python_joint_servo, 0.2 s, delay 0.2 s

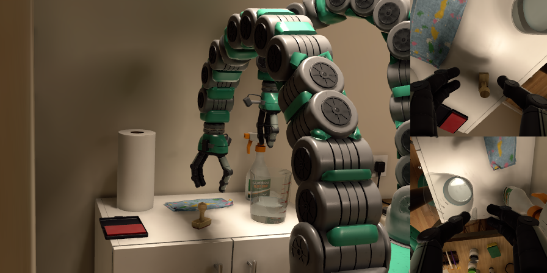R joints 2 5 2 24 -4 24 33, 529 -249 222, 0 0 -100, 82 -58 0, 26, tips 0 -22 146, 12 21 147, -12 21 147. L joints -30 12 2 20 -4 22 32, 586 -63 107, 0 0 -100, -100 -5 0, 60, tips 0 39 146, 12 -38 147, -12 -38 147. Camera -335 1024 492, 65 -74 -17, -75 -66 5
right.servo_j([0.041, 0.079, 0.031, 0.416, -0.065, 0.412, 0.580])
right.gripper.move(0.026)
right.move_thumb(0.000, -0.022, 0.146)
right.move_index(0.012, 0.021, 0.147)
right.move_middle(-0.012, 0.021, 0.147)
left.servo_j([-0.518, 0.214, 0.035, 0.341, -0.066, 0.379, 0.557])
left.gripper.move(0.060)
left.move_thumb(0.000, 0.039, 0.146)
left.move_index(0.012, -0.038, 0.147)
left.move_middle(-0.012, -0.038, 0.147)

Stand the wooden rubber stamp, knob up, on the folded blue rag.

right.move_index(0.012, 0.021, 0.146)
left.servo_j([-0.499, 0.204, 0.036, 0.356, -0.070, 0.369, 0.568])
left.gripper.move(0.049)
left.move_thumb(0.000, 0.034, 0.146)
left.move_index(0.012, -0.033, 0.147)
left.move_middle(-0.012, -0.033, 0.147)
